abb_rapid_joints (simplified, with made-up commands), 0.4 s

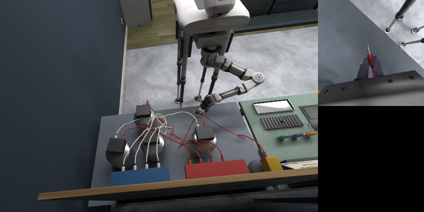R joints -63 80 107 138 -83 -74 50, 508 -101 803, -16 -25 -95, -82 57 -1, 15. Torso joints 645. Base. Camera 1117 -375 1910, -54 -3 -84, 8 99 -9
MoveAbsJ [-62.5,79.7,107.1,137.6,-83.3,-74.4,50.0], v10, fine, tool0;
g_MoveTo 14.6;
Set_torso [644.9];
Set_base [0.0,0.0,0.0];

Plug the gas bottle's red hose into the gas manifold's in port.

MoveAbsJ [-72.2,83.0,91.0,143.9,-97.9,-75.1,34.0], v300, fine, tool0;
g_MoveTo 0.0;
